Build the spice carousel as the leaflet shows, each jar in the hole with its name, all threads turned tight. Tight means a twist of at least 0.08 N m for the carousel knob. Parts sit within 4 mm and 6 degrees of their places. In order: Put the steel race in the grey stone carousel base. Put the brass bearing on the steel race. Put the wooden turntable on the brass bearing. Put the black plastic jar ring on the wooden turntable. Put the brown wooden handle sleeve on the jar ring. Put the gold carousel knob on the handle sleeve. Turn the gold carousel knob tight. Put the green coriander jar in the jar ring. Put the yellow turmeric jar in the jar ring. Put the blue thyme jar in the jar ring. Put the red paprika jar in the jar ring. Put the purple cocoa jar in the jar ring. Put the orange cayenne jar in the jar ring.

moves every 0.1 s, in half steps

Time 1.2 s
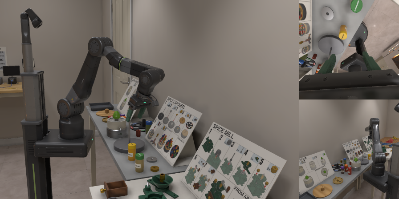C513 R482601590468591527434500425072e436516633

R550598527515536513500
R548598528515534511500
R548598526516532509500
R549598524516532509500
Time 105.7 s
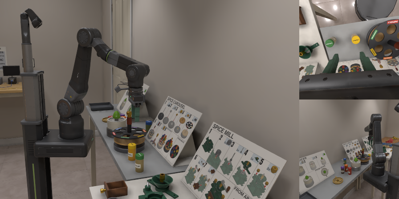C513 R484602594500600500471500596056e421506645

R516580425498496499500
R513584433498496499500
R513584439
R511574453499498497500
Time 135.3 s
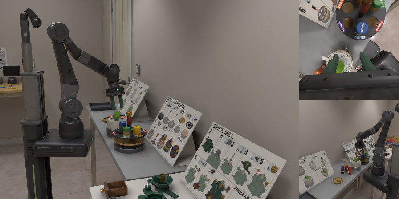C513 R454610673517598487441499419056e373498659

R462500605502488501500
R459502607501488503500
R459508607501488503500
R462514605502484501500
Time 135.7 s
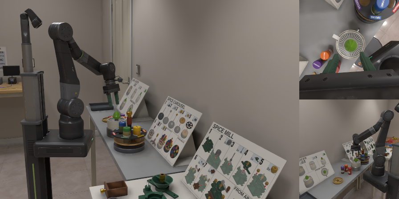C513 R444611699518598488450499414056e378498657

R462526603504480501500
R464538598503478503500
R470556587501472503500
R474568574502470501500
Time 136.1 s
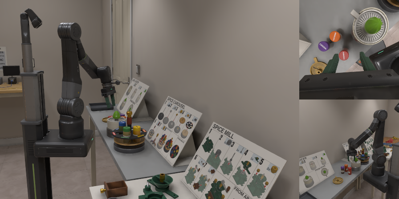C513 R438619718519598491464499407056e387498670

R482568549502472501500
R490560524502476501500
R497540510502484501500
R499522502502492501500
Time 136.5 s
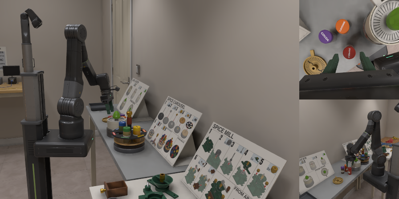C513 R435631725521598495481499402056e391500684

R500510500
hold
hold
hold
R501518498
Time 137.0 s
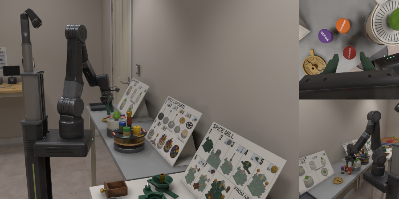C513 R435633725521598496482500402056e392500685

R501534496
R501538496
R501534498502500501500
R500524500
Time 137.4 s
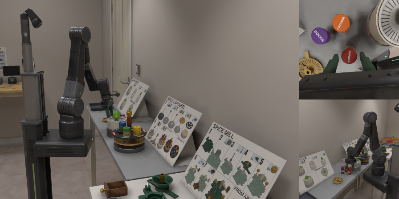C513 R435641725520598496482500402056e395502694

R499514497
R499506497
R501502498
hold
R501500498500500500460
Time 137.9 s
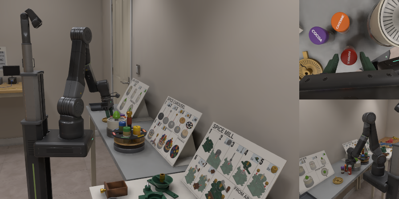C513 R435642725520598497482500402056e396503697

R501500498500500500460
R501498498500500500460
R501498498500500500460
R501498498500500500490
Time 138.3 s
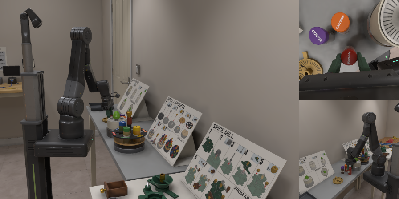C513 R435642725520598496482500402040e396503697

R499500497500500500490
R498500499500500500490
R500498500
hold
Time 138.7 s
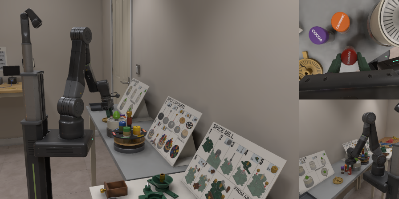C513 R435642725520598496482500402040e396503697

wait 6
R499498496
hold
hold
hold
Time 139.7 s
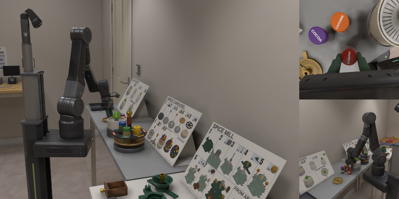C513 R435642725520598496482500402040e396503696

R503476499
R507450498500496500500
R519428493502490501500
R532414491502484501500
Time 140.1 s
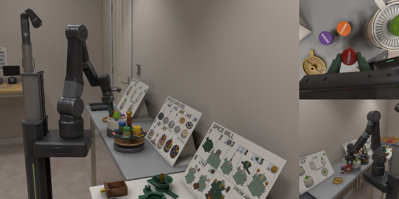C513 R438630724520598498487501401040e393500685

R540404486500480500500
R546400481499478497500
R548402469499480497500
R546406454498480499500
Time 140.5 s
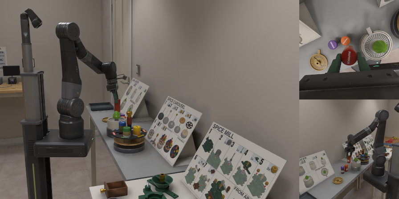C513 R447611720521598501501501400040e385498666

R544416436500482500500
R542430421500486500500
R535450404498490499500
R530468394499494497500
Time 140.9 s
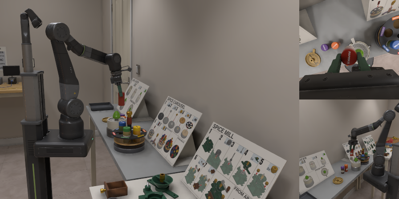C513 R456595700520598504514501401040e374499655

R522486387499496497500
R516498385
R514506385498498499500
R512512386498496499500
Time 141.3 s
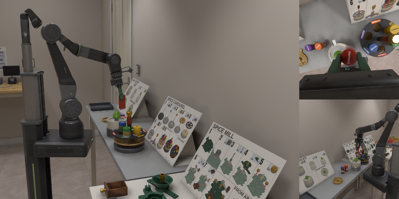C513 R459595675520598505517502401040e365500656

R508516385496494499500
R506520384496490501500
R503526387497488501500
R501530393498486499500
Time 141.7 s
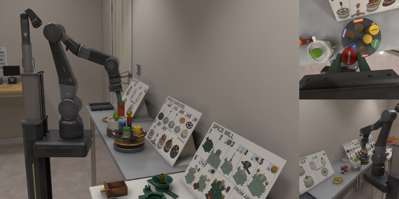C513 R460599650520598507525502403040e367499665

R498530409498486499500
R497526430497488501500
R498518455497492501500
R497510476498496499500
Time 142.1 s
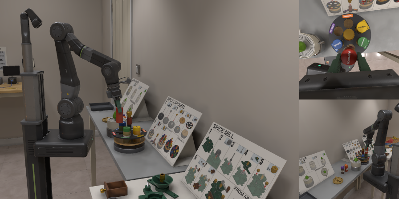C513 R459604637520598508533501406040e376498667

R499504489
hold
hold
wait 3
R499500502
